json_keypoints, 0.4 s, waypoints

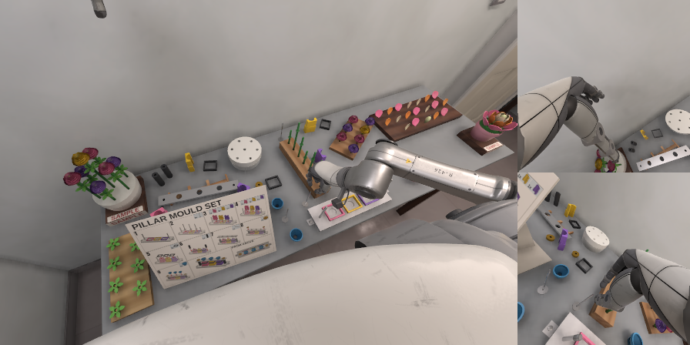R 389 -316 145, 6 1 -100, 97 25 6, 7, tips 16 34 135, 17 66 135, 7 47 81, -10 44 72. L 637 78 642, 0 0 -100, -100 0 0, 104, tips 9 10 133, 25 -112 135, 6 -113 135, -11 -113 131. Base. Head -19 57. Camera 121 -24 781, 51 -17 -84, -32 -95 0
{"right": {"points": [382.0, -318.2, 265.2, 376.3, -319.9, 144.6, 402.2, -313.1, 146.3], "thumb": [15.7, 33.8, 134.7], "index": [16.8, 66.3, 135.2], "middle": [6.7, 47.3, 80.8], "ring": [-10.3, 43.5, 71.6]}, "left": {"points": [637.2, 78.2, 762.2, 575.1, 78.4, 642.3, 698.8, 78.5, 642.0], "thumb": [8.8, 9.9, 133.1], "index": [24.9, -112.4, 134.9], "middle": [6.5, -112.6, 135.3], "ring": [-11.3, -113.2, 131.3]}, "base": [0.0, 0.0, 0.000], "head": [-0.329, 0.999]}

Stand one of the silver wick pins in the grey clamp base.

{"right": {"points": [383.6, -316.6, 222.6, 377.9, -318.2, 102.1, 403.5, -311.2, 103.7], "thumb": [16.0, 33.8, 134.8], "index": [16.8, 67.2, 135.3], "middle": [6.6, 46.5, 80.5], "ring": [-10.4, 44.0, 71.1]}, "left": {"points": [637.1, 78.3, 762.3, 575.1, 78.4, 642.3, 698.8, 78.4, 642.2]}, "head": [-0.330, 0.997]}
